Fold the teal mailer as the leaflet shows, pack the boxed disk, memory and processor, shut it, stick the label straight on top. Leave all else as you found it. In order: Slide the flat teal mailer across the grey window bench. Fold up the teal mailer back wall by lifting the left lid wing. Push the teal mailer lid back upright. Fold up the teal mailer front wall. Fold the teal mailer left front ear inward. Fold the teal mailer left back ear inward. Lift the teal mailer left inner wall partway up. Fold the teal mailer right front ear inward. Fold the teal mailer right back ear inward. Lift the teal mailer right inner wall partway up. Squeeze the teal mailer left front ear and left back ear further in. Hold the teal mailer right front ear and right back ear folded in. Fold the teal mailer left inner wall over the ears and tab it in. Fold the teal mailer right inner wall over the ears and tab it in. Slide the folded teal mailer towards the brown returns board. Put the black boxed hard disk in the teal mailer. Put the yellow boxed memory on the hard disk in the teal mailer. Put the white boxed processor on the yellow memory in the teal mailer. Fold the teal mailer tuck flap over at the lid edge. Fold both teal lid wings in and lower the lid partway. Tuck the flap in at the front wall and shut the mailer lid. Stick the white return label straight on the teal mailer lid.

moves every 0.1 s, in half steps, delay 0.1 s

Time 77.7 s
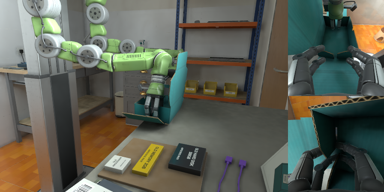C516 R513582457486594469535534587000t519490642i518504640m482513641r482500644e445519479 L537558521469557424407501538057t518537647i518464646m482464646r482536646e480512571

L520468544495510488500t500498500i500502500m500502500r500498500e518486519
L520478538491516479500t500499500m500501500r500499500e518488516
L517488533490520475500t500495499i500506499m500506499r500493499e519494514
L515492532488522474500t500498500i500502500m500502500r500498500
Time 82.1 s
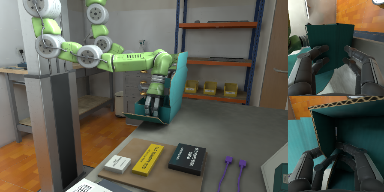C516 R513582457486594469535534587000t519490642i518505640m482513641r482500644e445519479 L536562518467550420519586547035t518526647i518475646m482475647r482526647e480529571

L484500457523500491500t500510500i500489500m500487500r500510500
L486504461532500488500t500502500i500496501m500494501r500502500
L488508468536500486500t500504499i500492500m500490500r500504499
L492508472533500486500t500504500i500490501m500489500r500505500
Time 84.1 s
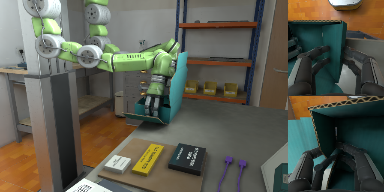C516 R513582458486594469535534587000t519490642i518505640m482513641r482500644e445519479 L532572507491597476536526590031t518524645i518477644m482477644r482523644e471530556

L498532493526502491500m500496501
L501528496526500491500i500501500m500501500
L500528500523500491500
L502520501517500493500t500494499i500508499m500508499r500492499
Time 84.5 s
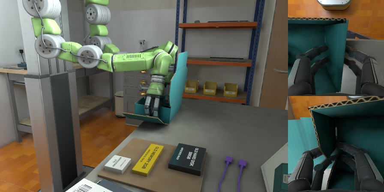C516 R513582457486594469535534588000t519490642i518505640m482513641r482500644e445519479 L532577507497600494537507592039t518527645i518472646m482472646r482525645e470531551

L502512501510500495500
L502506501504500498500t500494499i500507499m500508499r500492499
Lt500494499i500508498m500509498r500491498
R501502498500500500500 L501500498500500500500t500494499i500509498m500509498r500490498
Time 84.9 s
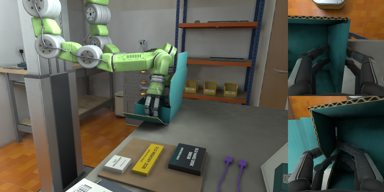C516 R513582457486594469535534588000t519490642i518505640m482513641r482500644e445519479 L532579508500600500538500593027t518521645i518478645m482478645r482520644e469531550

Lt500493499i500510498m500510498r500489498
L500500497i500510497m500511497r500488497
Lt500492498i500510497m500511497r500486496
Lt500491497i500511496m500511496r500485495
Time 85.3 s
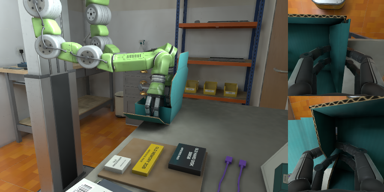C516 R513581457487594470535533588000t519490642i518505640m482514642r482501644e444519479 L532579508500600500537500593022t518519645i518481645m482481645r482519645e469531550

Li500512496m500512496r500484495
Re504490501 Lt500490496i500513495m500514495r500483494e500488500
R493516502500500503500 Lt500489496i500515495m500515494r500482493
R489528504499500507500 L497500500i500516494m500516493r500481492
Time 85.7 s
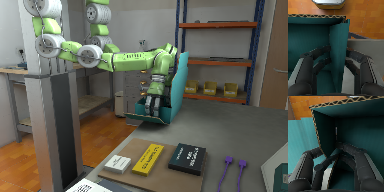C516 R513581457487594469535533587000t519490642i518505640m482513642r482500644e444518479 L532579508500600500537500593020t518518645i518482645m482482645r482518645e469530550

R487532502501500508500 L499498502499502502500t500488496i500516494m500516494r500480492
L502498501t500488495i500515493m500516493r500480491
L503496500i500515493r500480491
R486530501 L501494498t500490496i500514494m500513494r500481492
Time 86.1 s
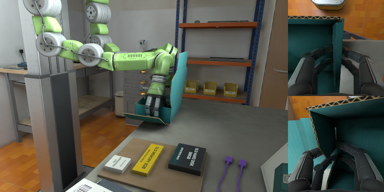C516 R513582457486594469535534587000t519490642i518505640m482512641r482500644e445518479 L532580509499600500538500593006t518512643i518489642m482490642r482512642e469530551

L500492497t500492496r500482492
L501492498t500492496i500511495m500511495r500482492
Rm500479491 Lt500491496i500513494m500512495r500481491
Lt500491495i500514493m500514493r500480490
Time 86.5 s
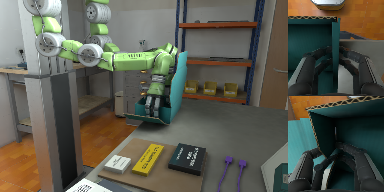C516 R513582457486594469535534587000t518490642i518505640m482512641r482500644e445518480 L532579510499600500538500593005t518510642i518490642m482490642r482510642e469530551

Lt500490494i500516492m500515492r500479489
Li500517492m500516492
Rt500511495i500488494m500480493r500528482 Lt500491495i500515493m500515493r500481490
Rt500505498i500495498m500488497r500521488 L500498497t500497498i500507497m500507497r500488495
Rt500501500i500501501m500494500r500516493 L501500498t500501500i500501500m500501500r500494498
Rt500499501i500505502m500498501r500512495 L503500497t500503501i500497501m500497501r500498499
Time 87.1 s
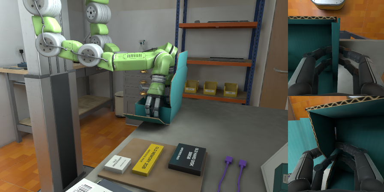C516 R513582457486594469535534587000t518489643i518505640m482512641r482499644e445518480 L533579510500600500538501593005t518511642i518490642m482490642r482511643e469530551

Rt500497501i500507503m500500502r500510496 L503500497t500504502i500495502m500495502r500499500
Rt500496501i500508503m500502503r500508497 L503500497t500505502i500496501m500496501r500502501
Rt500496501i500507502m500504503r500507498 L501502498t500499501i500501500m500501500r500497500
Rt500497501i500507503m500505504r500506499 Lt500499501i500501500m500501500r500498500
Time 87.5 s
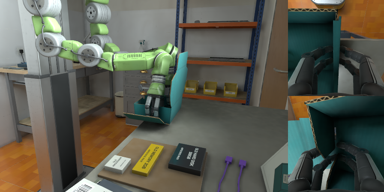C516 R513582458486594469535534587008t518486644i518509642m482512641r482498644e445518480 L533579509500600499538501593015t518516644i518485644m482485644r482513644e470530551

Rt500498501i500508503m500506504 Lr500499501
Rt500498501r500505499 L498502499i500500501m500500501r500499501
Ri500508503m500507504 Lt500499501
R498500499500500500500 L498500499r500498500
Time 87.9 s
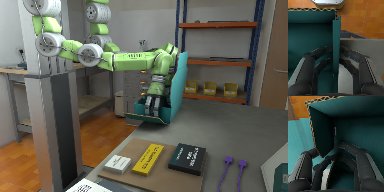C516 R513582457486594469535534587012t518482645i518510642m482512641r482498644e445518480 L533579509500600500538501592012t518514645i518486645m482486645r482512645e470530551

Li500501500m500501500
Lt500498500i500502500m500502500r500497500
L500498500i500502500m500502500r500496499
R499506502 Lt500498499i500502500m500502500
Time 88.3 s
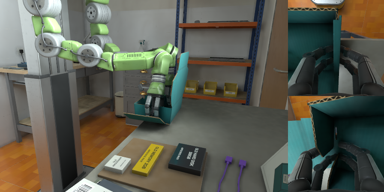C516 R513581457487594469535534587015t518482646i518513644m482514643r482498645e445518480 L533579509500600500538500592009t518512646i518487645m482488645r482512646e470530551

R499508502i500505502r500504499 Lt500498499i500502500m500502500r500495499
R493520502502500504500 L497502500r500496499
R487532502502500507500 L496504502501500498500
R486534501i500506502 Lt500499500
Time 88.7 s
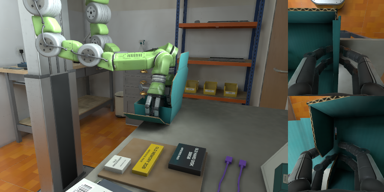C516 R513581457486594469535534587014t518482646i518512643m482513642r482497646e445517480 L533579510500600500538500593008t518511645i518488645m482488645r482511646e470530551

hold
Rt500499500 Lm500501500
Rm500507504
Li500501500r500498500
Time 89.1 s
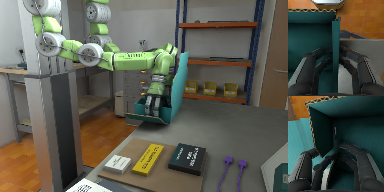C516 R513581457486594469535534587015t518481646i518512642m482513642r482497646e445518480 L533579510500600500538500593008t518511645i518488645m482488645r482511646e469530551

Lm500501500r500499500
Lt500501500i500499500m500499500r500501500
Lt500502500i500499500r500501500
Ri500508503 Lt500503500i500498500m500498500r500502500
Lt500503500i500497500m500497500r500503500
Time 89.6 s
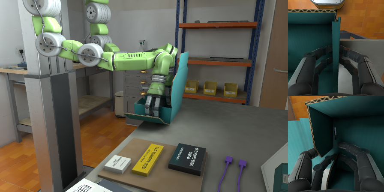C516 R513581457486594469535534587015t518481646i518512642m482513642r482497646e445518480 L533580510500600500538500592010t518513645i518486646m482487646r482512646e469530551

Lt500506500i500494500m500494500r500507500
Lt500508501i500493501m500493501r500509501
Li500494501m500494501
Lt500504501m500496501
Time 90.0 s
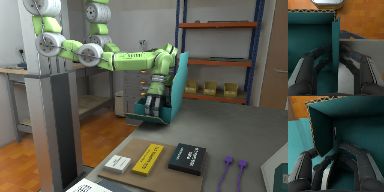C516 R513581457486594469535534587015t518481646i518512642m482513642r482497646e445518480 L533580510500600500538500592024t518520646i518480646m482481646r482519646e469530551

Li500498500m500497500r500502500
Lm500498500
Li500499500r500501500
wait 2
L498466499500498500500t500501500i500499500m500499500r500501500
L498430499t500502500r500502500
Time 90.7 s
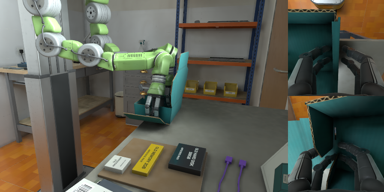C516 R513581457486594469535534587015t518481646i518512642m482513642r482497646e445518480 L533579510500600500538500593029t518522647i518477646m482477646r482522647e469529551

L501412498500498500500i500499500
L502418501r500501500
L508440518
L512468532
